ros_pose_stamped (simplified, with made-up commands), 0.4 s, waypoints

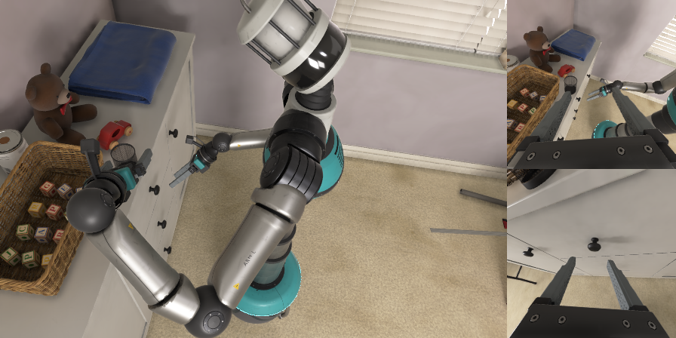R 389 -73 153, 63 41 -66, 13 -90 -42, 61. L 366 185 585, 22 -82 -52, -86 -41 29, 80. Camera 58 597 1199, 5 -61 -79, -97 -22 10
right_pose: {position: {x: 0.3889, y: -0.0731, z: 0.1527}, orientation: {x: -0.911, y: 0.013, z: -0.343, w: 0.228}}
right_gripper: {position: 0.0610}
left_pose: {position: {x: 0.3657, y: 0.1853, z: 0.5855}, orientation: {x: 0.774, y: -0.404, z: 0.329, w: 0.360}}
left_gripper: {position: 0.0800}

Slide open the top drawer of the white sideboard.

right_pose: {position: {x: 0.3881, y: -0.0600, z: 0.1239}, orientation: {x: -0.912, y: 0.016, z: -0.342, w: 0.228}}
left_pose: {position: {x: 0.3656, y: 0.1849, z: 0.5858}, orientation: {x: 0.774, y: -0.404, z: 0.329, w: 0.360}}
